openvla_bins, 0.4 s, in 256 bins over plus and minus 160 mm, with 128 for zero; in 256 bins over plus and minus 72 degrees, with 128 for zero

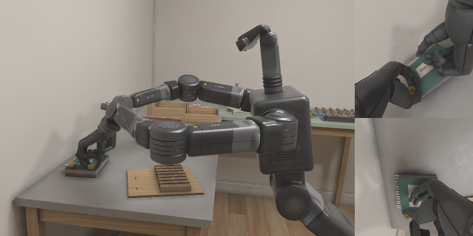R -337 120 1201, -67 45 -59, 19 87 45, 13, tips 15 33 124, 23 61 125, 6 61 126, -10 40 66, -21 39 60. L -301 160 1133, -4 97 24, 98 8 -16, 25, tips 15 -27 124, 24 -66 125, 7 -68 126, -10 -40 66, -22 -39 59. Base. Camera 477, 4 -97 -23

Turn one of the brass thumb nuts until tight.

128 128 128 128 128 128 54 128 128 128 128 128 128 128 128 128 128 128 128 128 128 128 119 132 111 128 128 128 66 128 128 128 128 126 128 128 128 128 128 128 128 128 128 128 128 128 128
